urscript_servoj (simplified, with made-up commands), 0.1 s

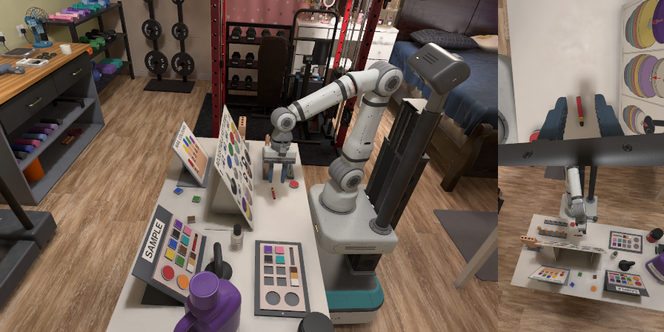R joints -14 -10 125 11 62 -81, 372 120 915, 2 19 -98, 100 0 2, 34. Torso joints 284. Camera 553 981 1607, -7 -80 -59, -100 5 5
servoj([-0.2510, -0.1797, 2.1817, 0.2003, 1.0839, -1.4146])
rq_move(177)
set_torso([0.284])

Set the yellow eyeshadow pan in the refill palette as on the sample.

servoj([-0.0745, -0.2386, 2.2180, 0.2042, 1.0943, -1.3541])
